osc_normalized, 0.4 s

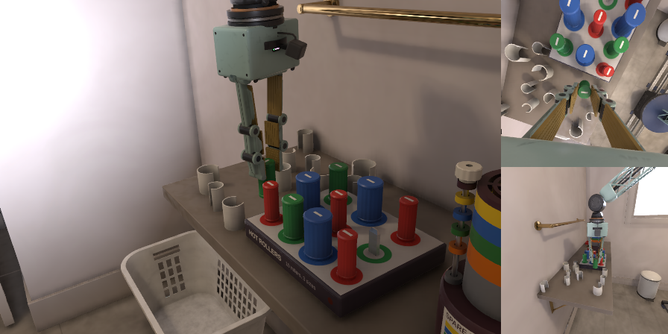R 1018 -112 116, 1 0 -100, -97 -25 -1, 33. Camera 635 -748 439, 44 80 -41, 86 -51 -7

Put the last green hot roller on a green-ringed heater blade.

[0.034, -0.225, 0.356, -0.004, -0.005, 0.455, 1.00]
